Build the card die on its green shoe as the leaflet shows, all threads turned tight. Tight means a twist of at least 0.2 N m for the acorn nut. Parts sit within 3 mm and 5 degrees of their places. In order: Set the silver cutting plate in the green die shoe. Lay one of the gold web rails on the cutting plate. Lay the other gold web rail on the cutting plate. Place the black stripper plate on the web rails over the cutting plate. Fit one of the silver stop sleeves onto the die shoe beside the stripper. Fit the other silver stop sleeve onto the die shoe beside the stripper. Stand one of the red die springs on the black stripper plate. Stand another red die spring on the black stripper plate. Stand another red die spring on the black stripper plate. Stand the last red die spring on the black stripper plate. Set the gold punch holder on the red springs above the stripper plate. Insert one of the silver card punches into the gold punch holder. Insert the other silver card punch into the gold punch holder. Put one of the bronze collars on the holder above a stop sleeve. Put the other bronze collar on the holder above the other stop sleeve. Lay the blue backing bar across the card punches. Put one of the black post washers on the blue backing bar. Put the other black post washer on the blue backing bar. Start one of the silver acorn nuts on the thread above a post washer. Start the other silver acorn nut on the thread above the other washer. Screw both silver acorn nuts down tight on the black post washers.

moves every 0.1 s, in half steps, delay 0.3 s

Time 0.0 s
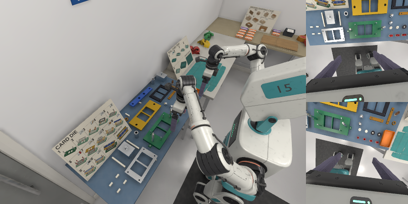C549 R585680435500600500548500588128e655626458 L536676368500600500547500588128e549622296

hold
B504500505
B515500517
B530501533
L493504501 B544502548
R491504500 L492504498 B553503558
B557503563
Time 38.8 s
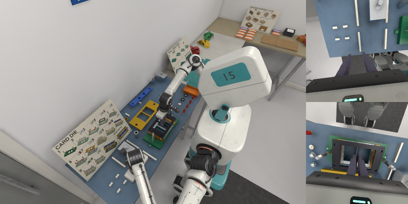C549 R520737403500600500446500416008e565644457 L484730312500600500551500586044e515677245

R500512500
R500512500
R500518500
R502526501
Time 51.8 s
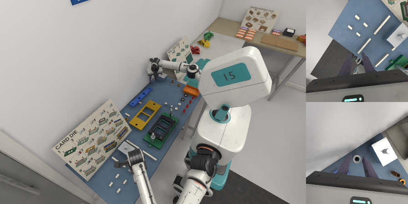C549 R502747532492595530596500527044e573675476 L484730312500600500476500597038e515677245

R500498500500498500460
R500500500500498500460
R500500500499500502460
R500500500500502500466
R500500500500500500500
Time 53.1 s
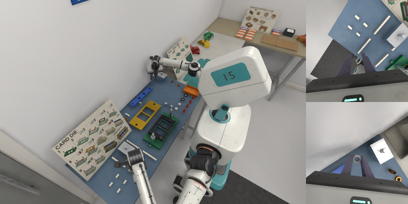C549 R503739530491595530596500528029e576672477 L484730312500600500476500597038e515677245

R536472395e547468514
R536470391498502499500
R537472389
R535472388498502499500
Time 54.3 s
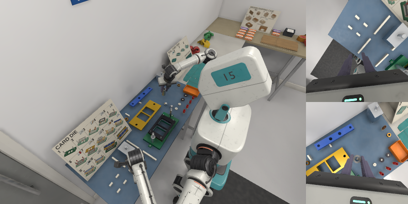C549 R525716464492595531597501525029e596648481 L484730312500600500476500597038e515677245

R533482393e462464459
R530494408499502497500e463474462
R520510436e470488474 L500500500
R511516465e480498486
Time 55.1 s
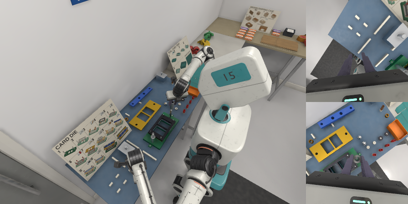C549 R536712429493595531597500523029e584637469 L484730312500600500476500597038e515677245

R498502499
R499510502499504502500
R499516502
R499516502500502500500
R500516500
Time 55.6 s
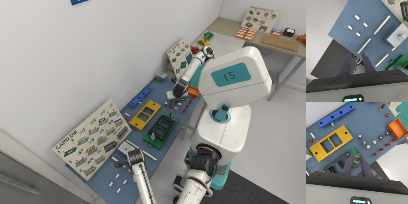C549 R536713429493595530597500523029e584637469 L484730312500600500476500597038e515677245

R500516500
R500518500
R500524500
R500534500
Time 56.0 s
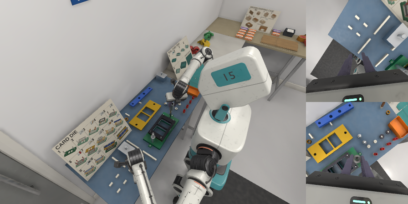C549 R536716429493595530598500521029e583639469 L484730312500600500476500597038e515677245

R500546500
R501552498
R501554498e481518497
R500554500
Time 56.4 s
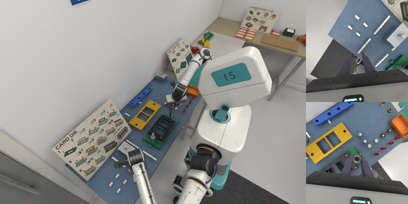C549 R536722429493595530598500521029e581641470 L484730312500600500476500597038e515677245

R500554500
R500548500
R500532500
R500514500
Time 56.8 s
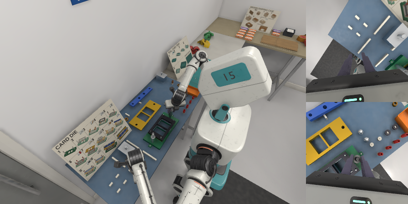C549 R536734429493595530598500521029e577646470 L484730312500600500476500597038e515677245

R500504500
hold
hold
R500500500500500500510
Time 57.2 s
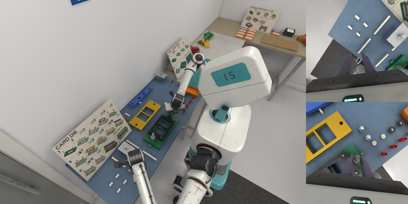C549 R536742429493595530598500521029e574650470 L484730312500600500476500597038e515677245

R500500500500500500508
hold
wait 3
R500490500
R500468500
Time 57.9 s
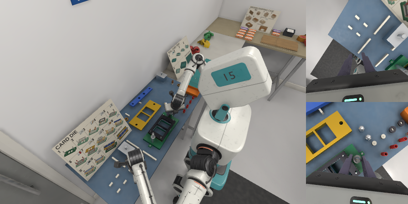C549 R536742429493595530598500521037e574650470 L484730312500600500476500597038e515677245

R500442500
R500412500
R512402508498500499500e549454509
R541422529490500497500e582474536
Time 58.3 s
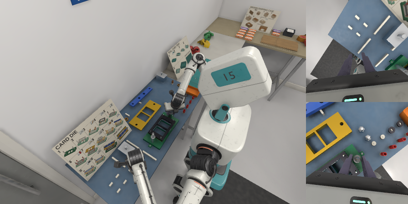C549 R536739429493595530598500521037e575649470 L484730312500600500476500597038e515677245

R567462549485498495500e608506560
R581510562480498495500
R584546564480498495500
R583564561481498493500
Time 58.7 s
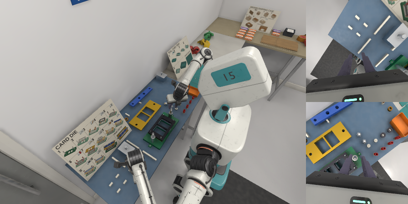C549 R540721431494596527598501521037e587641474 L484730312500600500476500597038e515677245

R581568558483498494500
R578566554485498495500
R568556547487498496500
R549540536491498496500
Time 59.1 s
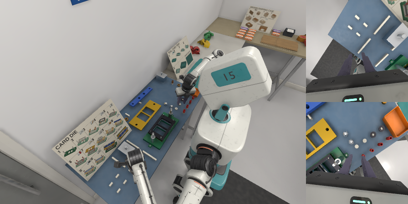C549 R558728445497599512597501523037e615655488 L484730312500600500476500597038e515677245

R529526523495500497500
R513512511
hold
hold
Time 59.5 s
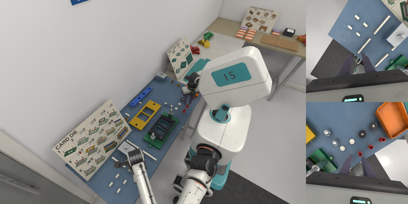C549 R572740455499600501597501525037e640670488 L484730312500600500476500597038e515677245

hold
hold
R502522501500498500500
R504546502
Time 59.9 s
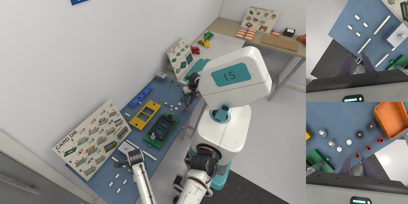C549 R574742456500600500597500524037e643672488 L484730312500600500476500597038e515677245

R504552502
R502542501
R500524500500500500500
hold
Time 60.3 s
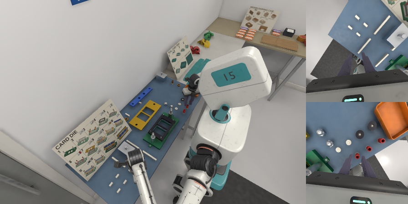C549 R574746457500600500597500525037e643673488 L484730312500600500476500597038e515677245

hold
hold
R500498500500500500463
hold
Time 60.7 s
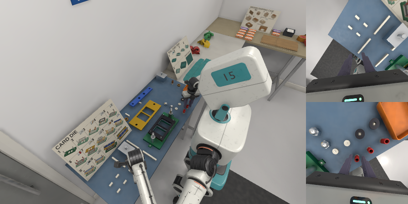C549 R575752457500600500597500525037e642674488 L484730312500600500476500597038e515677245

R500500500
hold
hold
hold
R500488500
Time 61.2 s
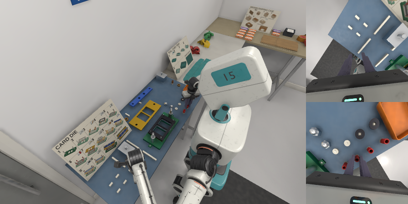C549 R575752457500600500597500525018e642674488 L484730312500600500476500597038e515677245

R498466499e501486498
R489446486
R469432463
R451432442
R438442427
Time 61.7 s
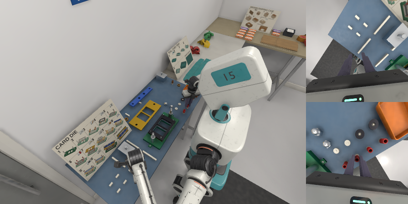C549 R575749457500600500597500525018e642673488 L484730312500600500476500597038e515677245

R432450417e377432491
R431454414e378430475
R429456414
R427458413
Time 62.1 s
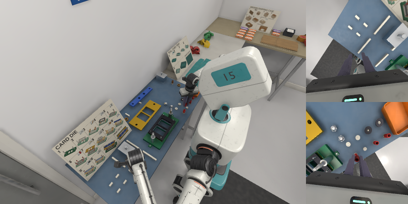C549 R565735445500600501597499525018e625662489 L484730312500600500476500597038e515677245

R434484421
R446532433
R460558454e432512471
R478554476e461514485
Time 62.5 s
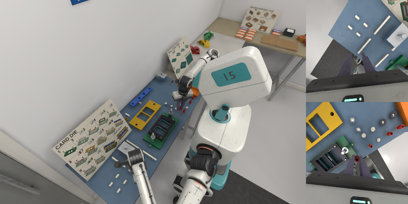C549 R551726429501600501597499525018e598648482 L484730312500600500476500597038e515677245

R491534491
R498516499
R500504500500502500500
hold
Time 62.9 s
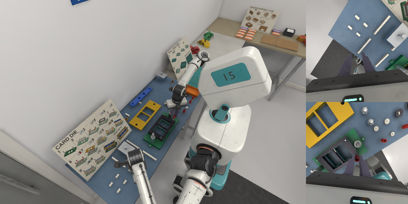C549 R541733415501600500597499525018e582649475 L484730312500600500476500597038e515677245

R502500501500500500500
R501504503
R499512502
R500520500
